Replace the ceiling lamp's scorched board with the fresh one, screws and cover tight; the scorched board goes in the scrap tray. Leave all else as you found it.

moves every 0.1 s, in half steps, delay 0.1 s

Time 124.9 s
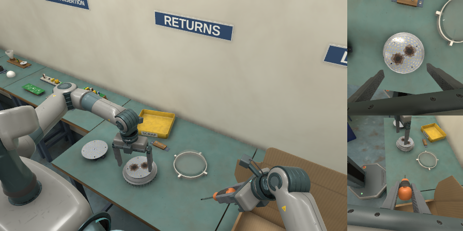C539 R538678366461582542574500568032e564646255 L457722431500600500597500476127e385658475

hold
L498524503
L501548507
L500562512
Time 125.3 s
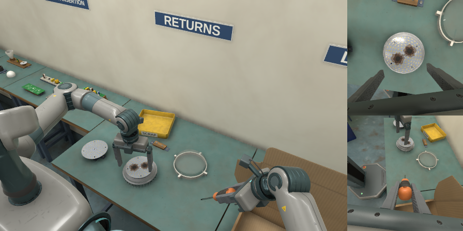C539 R538678366461582542574500568032e564646255 L457723431500600500597500477127e385658475

L500558512
L500542516
L501524519
L500508516
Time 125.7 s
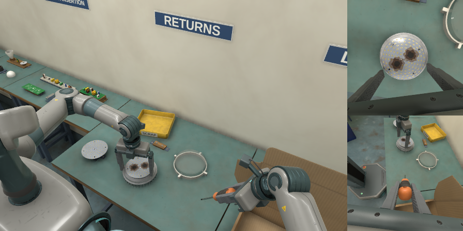C539 R538678366461582542574500568032e564646255 L457733433500600500597500477127e384665475

hold
hold
L499498502
hold
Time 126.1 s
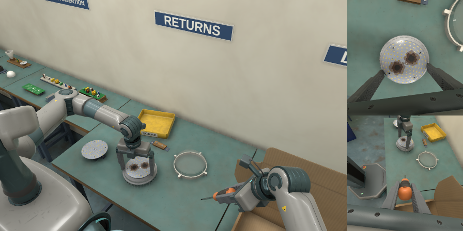C539 R538678366461582542574500568032e564646255 L458734435500600500597500477128e383665475

hold
hold
L498498499500500500494
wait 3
L497498498501500498495
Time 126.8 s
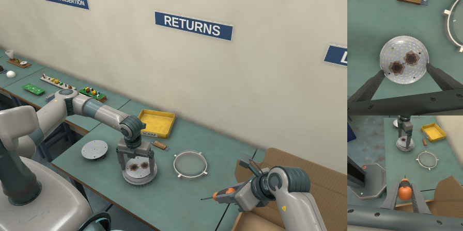C539 R538678366461582542574500568032e564646255 L458734435500600500597500477126e383665475

hold
hold
L497500501500500500500
hold
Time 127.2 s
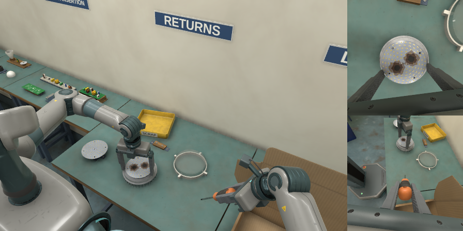C539 R538678366461582542574500568032e564646255 L458734435500600500597500477125e383665475

hold
L498484499
L499466502
L499442513
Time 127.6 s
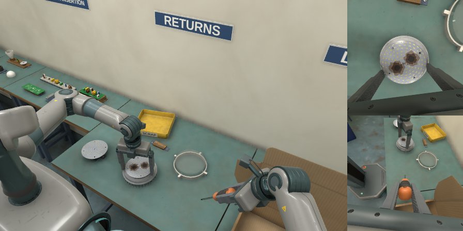C539 R538678366461582542574500568032e564646255 L458733435500600500597500477125e383665475

L501430531
L506444563e483460506
L511466594e478468506
L514484616
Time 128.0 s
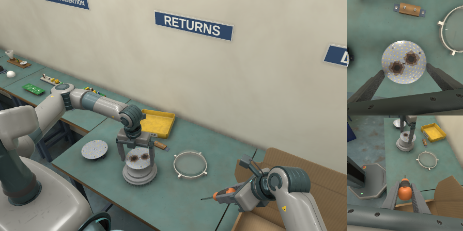C539 R538678365461582542574500568032e564646255 L459723441500600500597500477125e382659476

L513492627
L514492630
L513494627
L513494627
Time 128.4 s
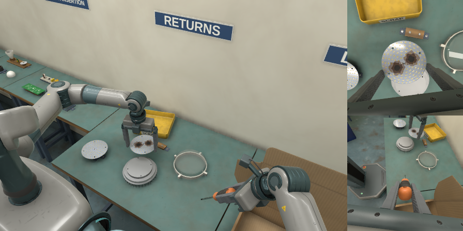C539 R538678366461582542574500568032e564646255 L462722462500600499597500477125e378656476

L513494623
L511496605
L509496581
L505496549
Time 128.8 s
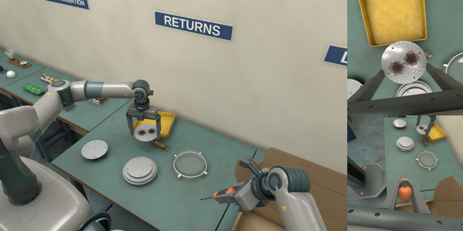C539 R538678366461582542574500568032e564646255 L464721482500600499597500477125e379655476

hold
hold
L497498501
hold
hold
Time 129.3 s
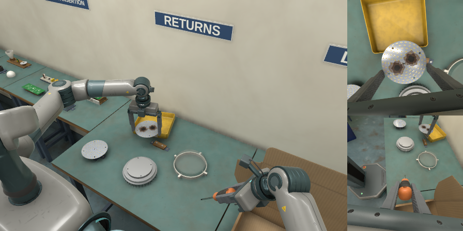C539 R538678366461582542574500568032e564646255 L465721486500600500597500477125e380655476

L502502524
L505504551497500501500
L510506584
L512508604497500501500
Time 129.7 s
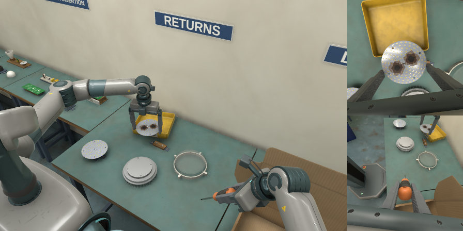C539 R538678365461582542574500568032e564646255 L466722491500600499597500477125e381655476

L514512616497502501500
L513522615
L510546591
L506570563501500498500
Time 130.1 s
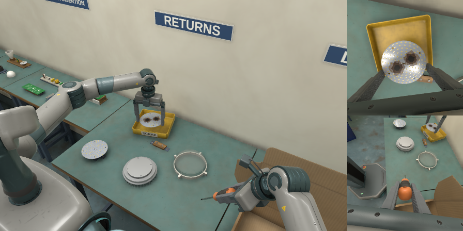C539 R538678366461582542574500568032e564646255 L468725509499600496597500476125e391656474

L502580533
L498578515
L498562503
L496546500
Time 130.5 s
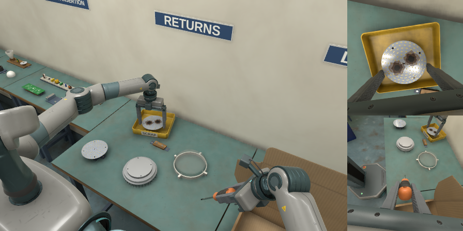C539 R538678366461582542574500568032e564646255 L469737515499600496597500476125e398661472

L497524498
hold
L498502499500500500500
hold
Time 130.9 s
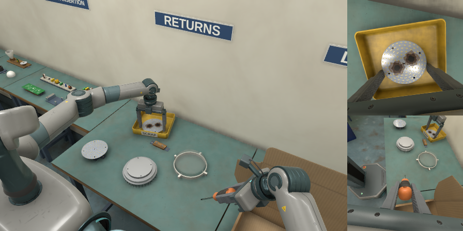C539 R538678366461582542574500568032e564646255 L469742515499600496597500476125e398665472

hold
hold
L497498498500500500510
hold
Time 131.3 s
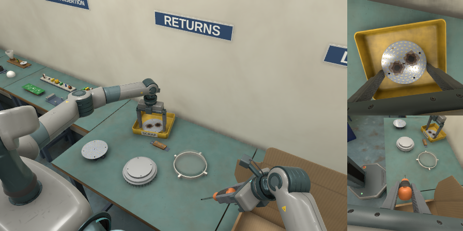C539 R538678366461582542574500568032e564646255 L469742515499600496597500476125e398665471

hold
hold
L498498499
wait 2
L496480491
L495460485
L492426486
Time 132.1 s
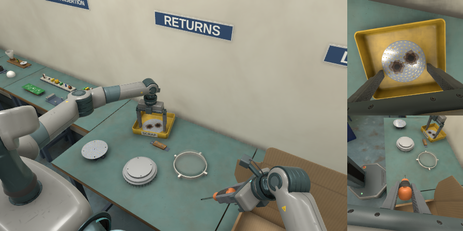C539 R538678366461582542574500568032e564646255 L469741515499600496597500476128e398665472

L486402488
L462400474500504500500
L432416454500508500500
L400448434500512500500
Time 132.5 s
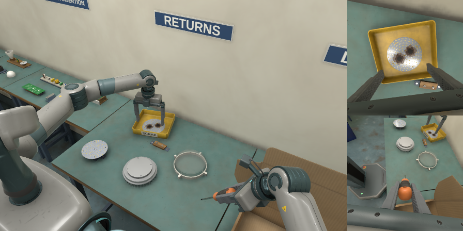C539 R538678366461582542574500568032e564646255 L466726512499600497597500475128e393658474

L382476421501514498500
L373494416500516500500e349498506
L370502412498516499500e356498498
L371504411498516499500
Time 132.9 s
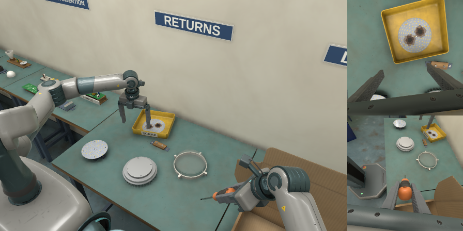C539 R538678366461582542574500568032e564646255 L447722500500600499594500467128e369655477

L370504410498516499500
L369504411500516500500
L369506411499514502500
L370506412499514502500
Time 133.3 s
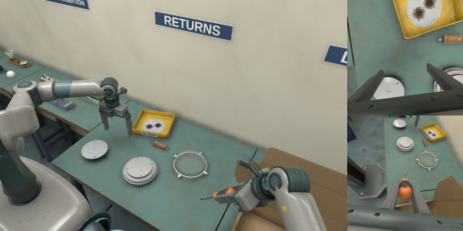C539 R538678366461582542574500568032e564646255 L427722485500600500591500459128e345655474

L370506412497516501500
L374504414498516499500
L379506417500514500500
L401510432500512500500
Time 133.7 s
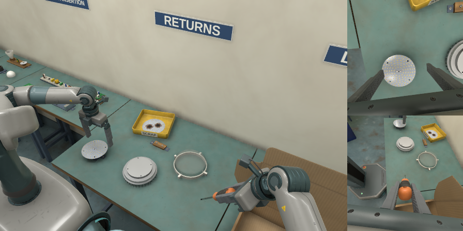C539 R538678366461582542574500568032e564646255 L406723472500600500587500451128e323655467

L429514450e434492462
L459512472e466494478
hold
L492502493499502502500
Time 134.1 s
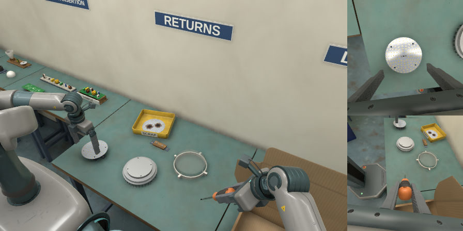C539 R538678366461582542574500568032e564646255 L394725464501600500585500448128e310654460

hold
hold
hold
L501526503
L506550506
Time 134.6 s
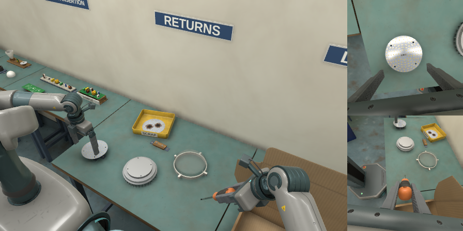C539 R538678366461582542574500568032e564646255 L394726463500600500585500447128e309654460

L507566508
L506560510
L506542513
L510522515
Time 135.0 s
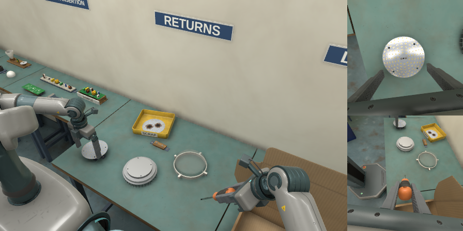C539 R538678366461582542574500568032e564646255 L395735465500600500585500447128e311658460

L509510512
L505502507
hold
hold
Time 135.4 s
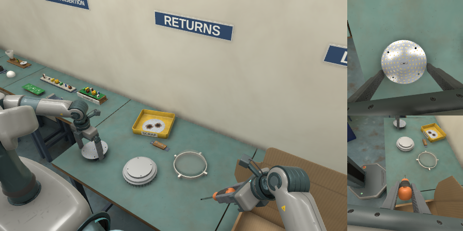C539 R538678366461582542574500568032e564646255 L397738467500600500585500447128e313659461

hold
L498498499500500500494
hold
hold
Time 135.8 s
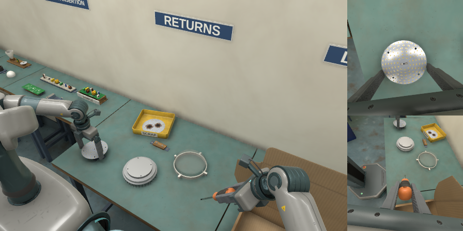C539 R538678366461582542574500568032e564646255 L397738467500600500585500447126e313659461

hold
L498498499500500500495
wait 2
L498484499
L498466499
L502438497
L509418492
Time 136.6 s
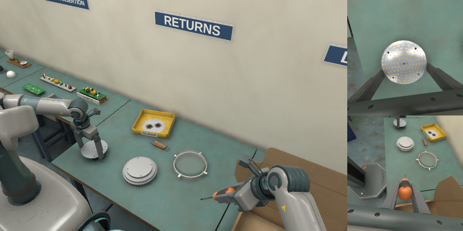C539 R538678366461582542574500568032e564646255 L397736467500600500585500447126e313659461

L535420479
L566436464e568480539
L589458452e594488549
L597472447500500500500e606494549
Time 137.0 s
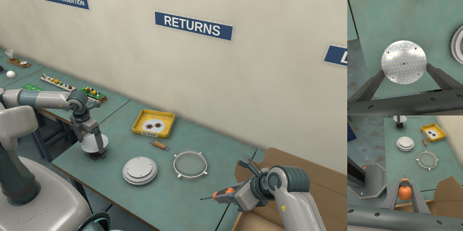C539 R537677366461582542574500568032e564646255 L402724464500600500585500447126e317655464

L585482452e597496539
L566486461
L539490476
hold
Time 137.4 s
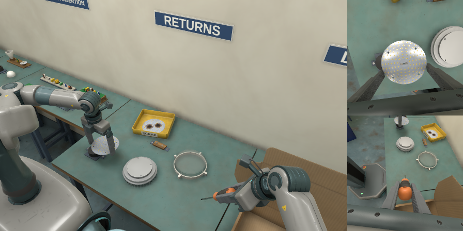C539 R538678366461582542574500568032e564645255 L416720457499600500585501447126e333654471

L505498496
hold
hold
hold
L522502485
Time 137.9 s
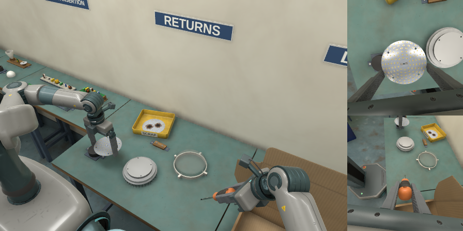C539 R538678366461582542574500568032e564645255 L419719455500600500585500447126e336654472

L551508471
L586514454
L609518442
L624522432e655518519
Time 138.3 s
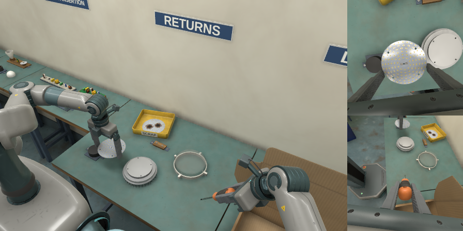C539 R538678366461582542574500568032e564645255 L426721452500600500585500447126e344655474

L628522428
L622524431
L607524441
L572536458
